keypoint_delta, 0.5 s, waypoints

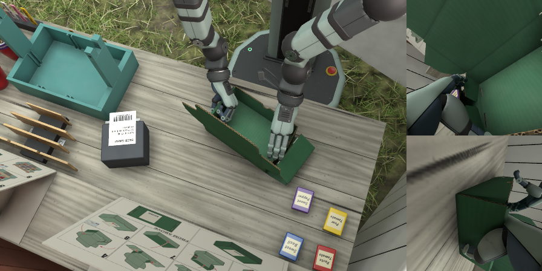R -72 1090 481, -49 71 -51, 78 9 -62, 9, tips 14 25 103, 18 46 105, 3 46 105, -10 40 52. L 92 1052 409, -1 100 -4, 27 4 96, 81, tips 13 31 88, 18 -110 90, 3 -111 91, -10 -111 88. Base. Camera 1111, -10 93 36, 99 10 0

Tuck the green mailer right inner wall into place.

R499505502506498491493496502t499504499i500499500m500500500r500499499 L500503499499500501499500501t500496505i500505504m500506504r499505504 B500500500
